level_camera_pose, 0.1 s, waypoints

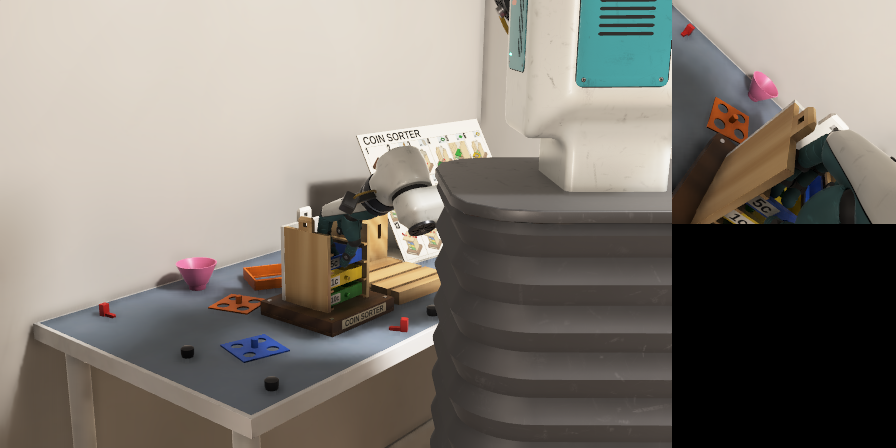R 2 400 1363, -8 96 26, -72 -24 65, 13, tips 15 33 124, 24 61 125, 6 61 125, -10 41 61, -22 39 56. Base. Camera 516, 0 24 97, 100 1 0
R500600591492596526428476565013t500500500i500500500m500500500r500500500l500500500 B500500500

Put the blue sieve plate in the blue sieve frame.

R500598591492597525428477565014t500499500i500501500m500501500r500499500
